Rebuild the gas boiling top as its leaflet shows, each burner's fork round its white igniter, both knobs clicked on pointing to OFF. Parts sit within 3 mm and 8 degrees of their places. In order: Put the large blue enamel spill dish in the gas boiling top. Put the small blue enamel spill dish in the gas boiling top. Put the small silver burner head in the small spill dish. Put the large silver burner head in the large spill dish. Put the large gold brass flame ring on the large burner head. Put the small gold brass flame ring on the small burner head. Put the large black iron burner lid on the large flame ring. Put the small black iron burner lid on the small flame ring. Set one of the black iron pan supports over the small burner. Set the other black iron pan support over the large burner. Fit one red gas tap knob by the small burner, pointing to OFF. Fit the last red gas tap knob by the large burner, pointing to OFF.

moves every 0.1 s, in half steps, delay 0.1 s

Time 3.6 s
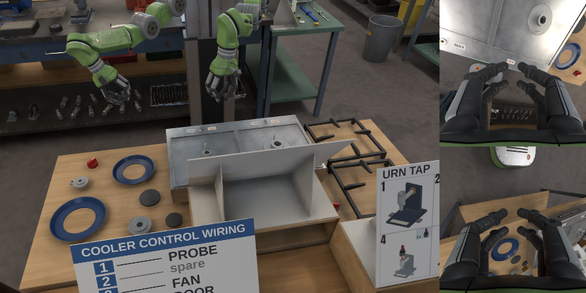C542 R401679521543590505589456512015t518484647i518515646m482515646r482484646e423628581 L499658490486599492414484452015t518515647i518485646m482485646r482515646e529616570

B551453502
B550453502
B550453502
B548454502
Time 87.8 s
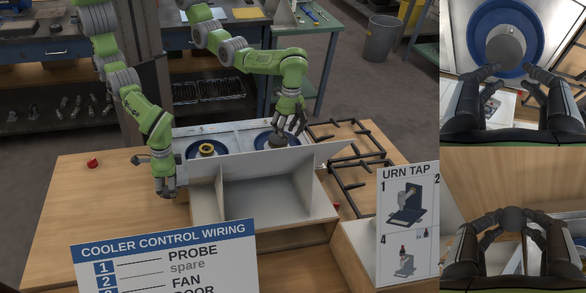C542 R460689415501600498492502600028t519479646i518523647m482525646r482474647e421638483 L561678464507599490586499551028t518522646i518478646m482478646r482522646e513634531

R552468603 L535534486487454487500t500492498i500510497m500510497r500490497
R572470599 L525542490490468491500t500499500i500500501m500500501r500500501
R583472590e532482526 L515544493494480492500t500495499i500508498m500508498r500492498
R583478587e536482522 L506528498496490495500t500503501i500496502m500495502r500505502
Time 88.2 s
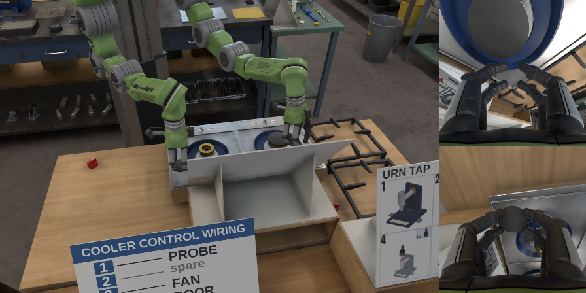C542 R473681439500600498492502600028t519479646i518523647m482525646r482474647e423636497 L570687460519597485563500578018t518517645i518484645m482484645r482516645e513640531

R578486584503498500500 Lt500502501
R556492570 L498500504i500495502m500495502r500505502
R532496551
R513498528 L497498503
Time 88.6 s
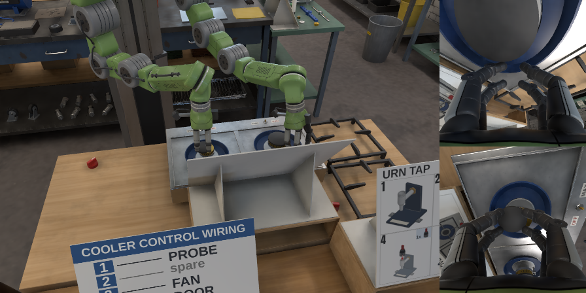C542 R488679455499600499491501600028t520479646i518523647m482525646r482474647e429636501 L570689459520597485561500580022t518519646i518481646m482481646r482519646e513641532

hold
R498498501502500499500
hold
hold
